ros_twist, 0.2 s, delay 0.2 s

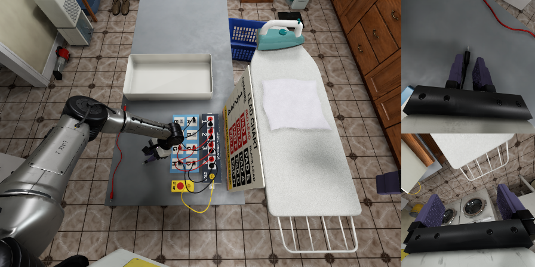R 355 -376 477, 0 0 -100, 0 -100 0, 94. L 337 293 47, -56 53 -63, 69 73 0, 21. Head 17 69. Camera 213 17 850, 34 11 -93, 30 -96 0

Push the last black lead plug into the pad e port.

right_twist: {linear: {x: 0.000, y: 0.000, z: 0.000}, angular: {x: 0.00, y: 0.00, z: 0.00}}
right_gripper: {position: 0.094}
left_twist: {linear: {x: -0.048, y: 0.048, z: -0.055}, angular: {x: 0.00, y: 0.00, z: 0.05}}
left_gripper: {position: 0.021}
head: {pan: 0.00, tilt: 0.00}
